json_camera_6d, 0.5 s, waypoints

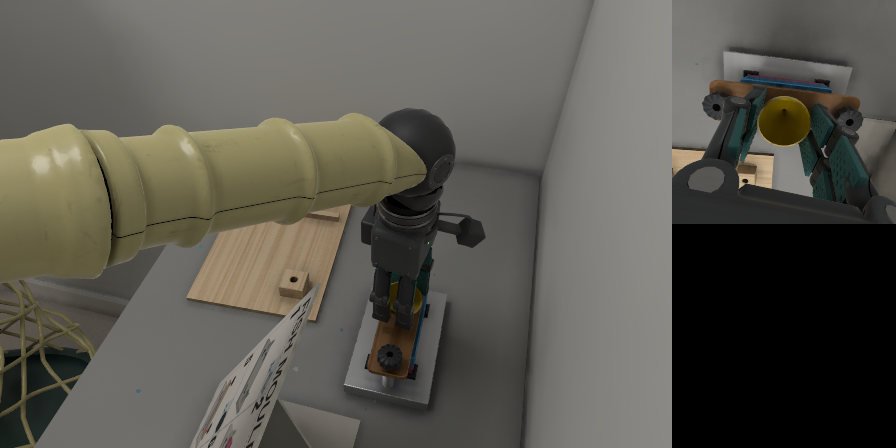R 83 91 752, 4 70 71, -42 66 -63, 47. Camera 711, -2 -70 -71
{"arm": {"position": [0.083, 0.091, 0.752], "rotation": [0.906, 0.276, -0.321, -0.422, 0.656, -0.626], "gripper": 0.047}}

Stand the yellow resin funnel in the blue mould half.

{"arm": {"position": [0.083, 0.093, 0.753], "rotation": [0.906, 0.276, -0.321, -0.422, 0.657, -0.625], "gripper": 0.068}}
